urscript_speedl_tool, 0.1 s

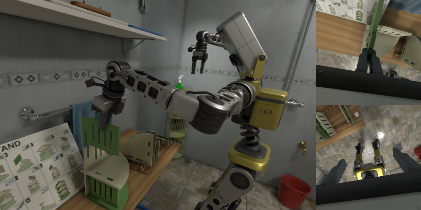R 257 81 1074, 0 100 0, 61 0 79, 110. L -172 256 551, -28 95 14, 44 0 90, 7. Base. Camera 602, 2 28 96, 100 -8 0

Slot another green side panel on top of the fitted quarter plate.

speedl(in_tool([0.000, 0.000, 0.000, 0.00, 0.00, 0.00]), a=5) # right
rq_move(0) # right
speedl(in_tool([-0.025, 0.008, 0.091, 0.00, 0.00, 0.00]), a=5) # left
rq_move(254) # left
set_base([0.000, 0.000, 0.00])
